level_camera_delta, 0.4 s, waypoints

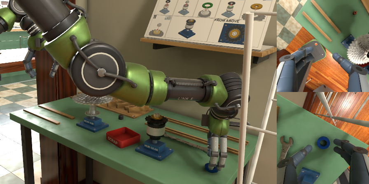R 238 404 723, -1 100 0, -6 0 -100, 56, tips 0 -37 145, 12 36 146, -12 36 146. L -343 240 1002, 0 100 1, 100 0 5, 50, tips 0 34 145, 12 -33 147, -12 -33 146. Base. Camera 435, 1 28 96, 100 -5 0

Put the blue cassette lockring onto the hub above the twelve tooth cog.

R501520500500500500501t500500500i500500500m500500500 L500500500500500500501t500500500i500499500m500499500 B500500500
